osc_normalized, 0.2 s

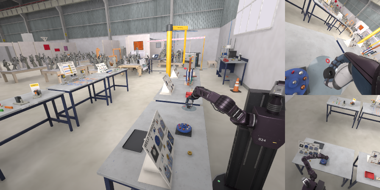R 18 -530 225, 0 0 -100, -72 -70 0, 29, tips 13 17 104, 19 59 105, 6 59 106, -8 36 47, -18 35 43. Base. Camera 1136 -352 743, -81 -47 -35, -49 87 -4

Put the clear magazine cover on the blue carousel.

[0.166, -0.050, -0.249, -0.005, -0.007, 0.299, 0.65, 0.000, 0.000, 0.000, 0.000, 0.000, 0.000, 0.000, 0.000, 0.000, 0.000, 0.000, 0.000, 0.000, 0.000, 0.000, 0.000, 0.000, 0.000]
